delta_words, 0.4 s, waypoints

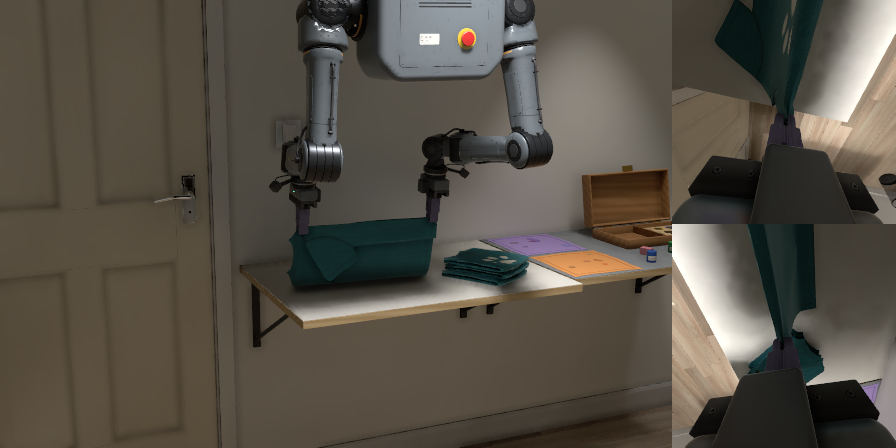R 277 531 2511, -4 99 10, -37 -10 92, 4. L -96 531 2361, -4 99 10, 37 11 -92, 4. Base. Camera 726, 0 21 98, 100 1 0

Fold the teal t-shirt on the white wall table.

R right 1 up 24 near 1 tipaway 2 tipleft 1 close 1 L up 23 near 1 tipaway 1 close 3 B500500500
